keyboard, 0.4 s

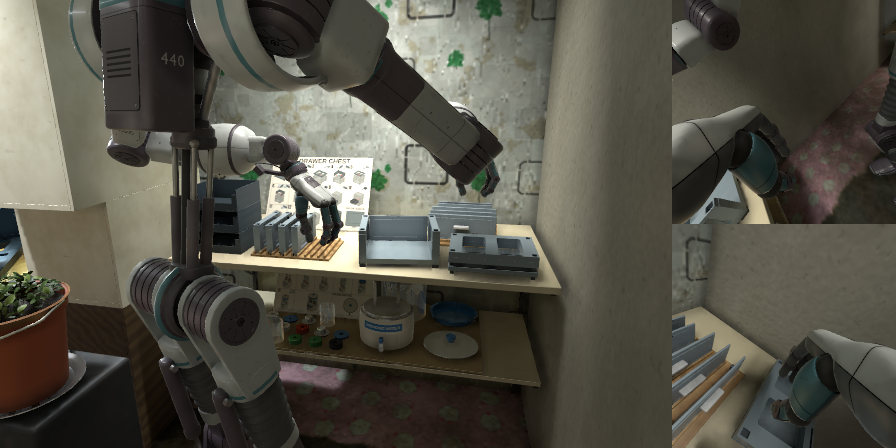R 418 288 1395, 1 100 -1, 98 -1 -19, 42, tips 21 27 153, 30 89 154, 6 89 155. L -58 356 1158, 1 100 -1, -85 2 52, 27, tips 21 -34 153, 30 -81 154, 6 -82 154. Base. Camera 1253, -1 27 96, 100 3 0

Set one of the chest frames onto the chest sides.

R> d20 f65 s70 i1 e4
